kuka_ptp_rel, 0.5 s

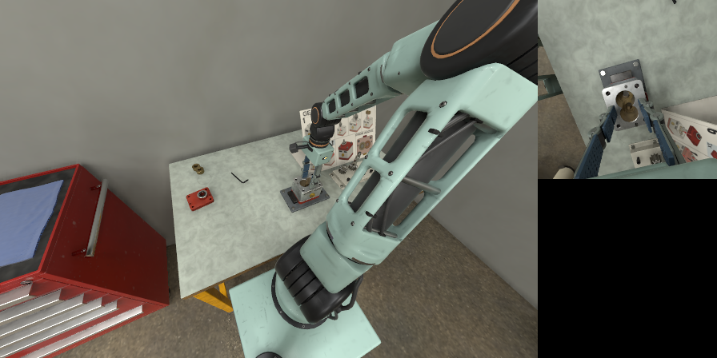R joints 79 26 52 122 -29 45 -99, 355 -225 116, 1 0 -100, 100 0 1, 48. Torso joints 379. Base. Camera -9 105 661, 59 -25 -76, -39 -92 0

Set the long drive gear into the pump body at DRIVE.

PTP_REL {A1 1.35, A2 -1.15, A3 1.31, A4 -1.09, A5 1.73, A6 1.87, A7 -1.72}
